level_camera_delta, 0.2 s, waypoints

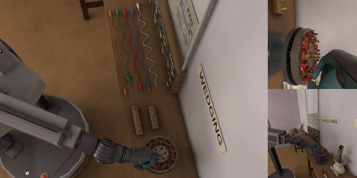R 62 1196 102, 42 70 -58, 84 -6 53, 0, tips 17 37 104, 19 59 104, 6 36 86, -8 31 77, -18 32 69. Base. Camera 1342, 0 94 35, 100 0 0

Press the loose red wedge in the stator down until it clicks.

R504495504501500501501t500500500i500500500m500500501r500500501l500500500
